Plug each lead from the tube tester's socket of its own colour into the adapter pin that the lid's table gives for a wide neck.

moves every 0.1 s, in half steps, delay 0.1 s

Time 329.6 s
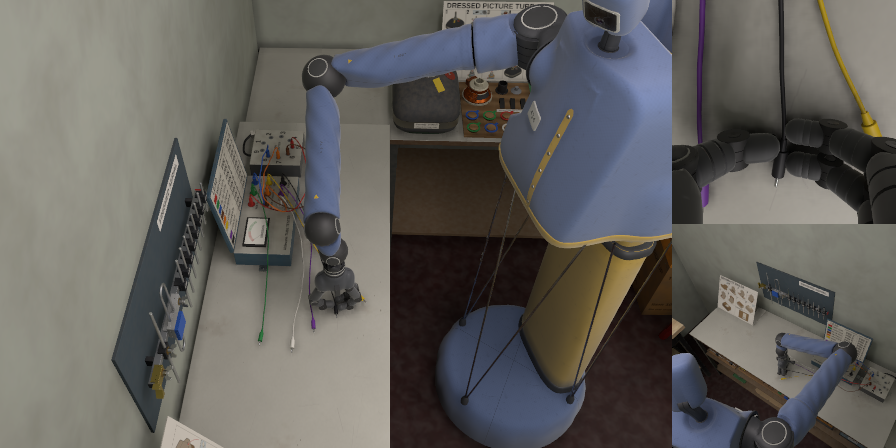C551 R495928518500600500598500518004t500484658i515510660m485512660e490798617

hold
Ri500496501
Rt500502500i500499500m500499500
Rt500507497i500496498m500495498
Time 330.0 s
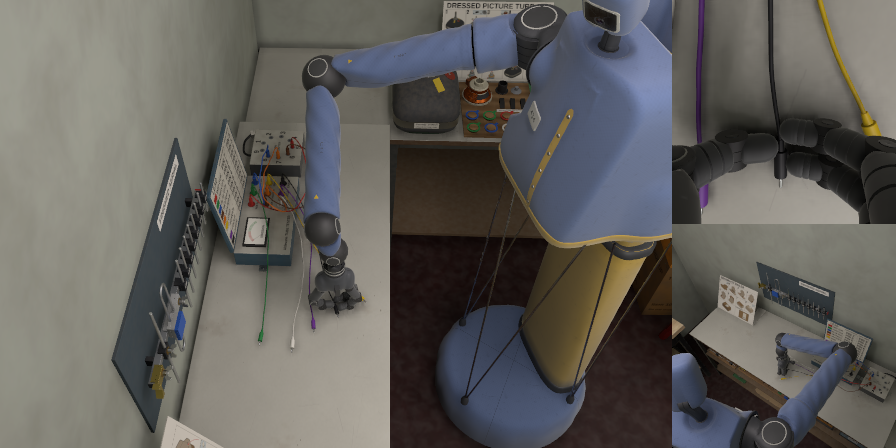C551 R495928518500600500598500518003t500483658i515505659m485513659e490798617

Rt500513494i500492495m500490496
Rt500514492i500490494m500488494
Rt500513493
R502498499i500490495m500488495
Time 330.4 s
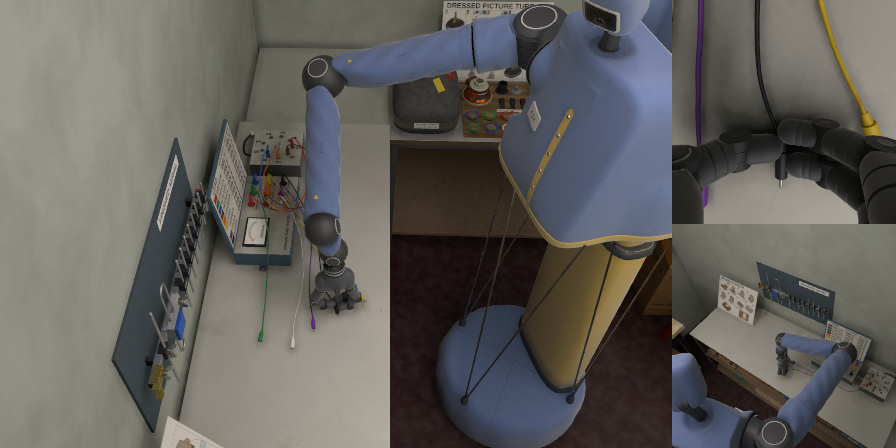C551 R495928518500600500598500518000t500487657i515504659m485512659e490798617

R502492499
R502486499m500489495
R502478499t500509495i500493496m500491496
R503474498t500506498i500496498m500494498
